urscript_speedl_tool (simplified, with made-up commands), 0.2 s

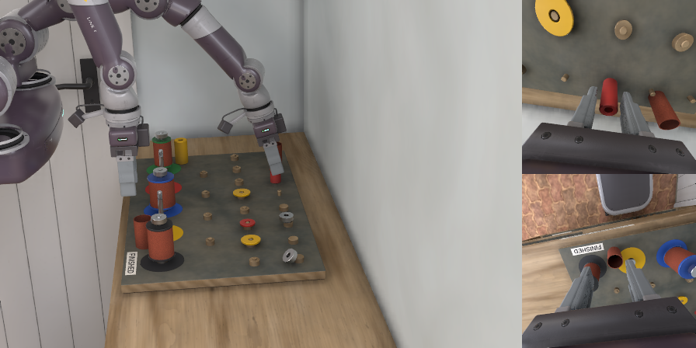R -268 636 1459, 0 100 0, -10 0 100, 52. L 17 737 1773, 25 97 2, -10 0 100, 38. Base. Camera 798, -1 39 92, 100 2 0

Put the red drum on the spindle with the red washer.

right: speedl(in_tool([0.000, 0.000, 0.000, 0.00, 0.00, 0.00]), a=5)
right: rq_move(114)
left: speedl(in_tool([0.001, -0.003, 0.001, 0.00, 0.00, 0.00]), a=5)
left: rq_move(203)
set_base([0.000, 0.000, 0.00])
